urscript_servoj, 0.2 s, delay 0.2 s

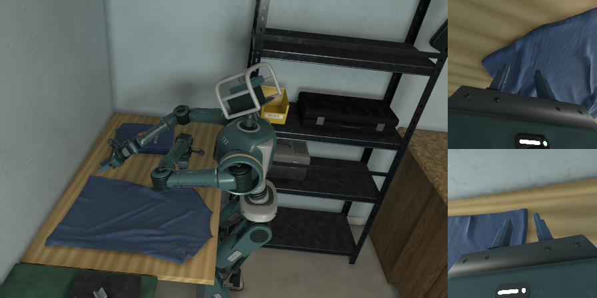R joints 82 16 -108 59 40 -36 -108, 726 -99 872, 78 9 -63, 12 -99 1, 43. L joints 78 2 -91 105 78 -92 -76, 307 -76 894, 1 1 -100, -3 100 1, 50. Torso joints 385. Base. Camera 136 1354 2025, -1 -83 -55, -99 -5 9
servoj([1.4307, 0.2791, -1.8923, 1.0357, 0.7067, -0.6311, -1.8800]) # right
rq_move(155) # right
servoj([1.3687, 0.0328, -1.5897, 1.8313, 1.3660, -1.6077, -1.3181]) # left
rq_move(139) # left
set_torso([0.385])
set_base([0.000, 0.000, 0.0000])

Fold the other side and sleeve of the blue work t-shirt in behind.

servoj([1.3855, 0.2084, -1.8914, 0.8876, 0.7100, -0.5809, -1.8962]) # right
servoj([1.3254, 0.0009, -1.6289, 1.7753, 1.3124, -1.5720, -1.2698]) # left
